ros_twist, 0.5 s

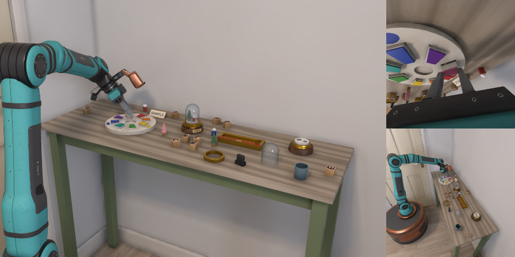R 753 36 43, 32 -46 -83, 82 57 0, 35. Camera -723 -836 662, 86 34 -38, 37 -93 1

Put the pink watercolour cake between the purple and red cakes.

twist: {linear: {x: 0.000, y: 0.000, z: -0.016}, angular: {x: 0.00, y: 0.00, z: 0.00}}
gripper: {position: 0.029}
